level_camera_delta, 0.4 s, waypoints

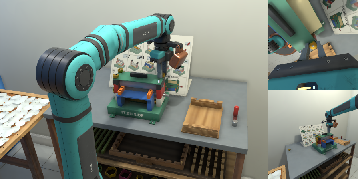R 94 560 1086, 0 100 -1, 65 0 76, 25. Base. Camera 737, -3 50 86, 100 5 0

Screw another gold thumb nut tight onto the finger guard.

R499499501500537501488 B501500500
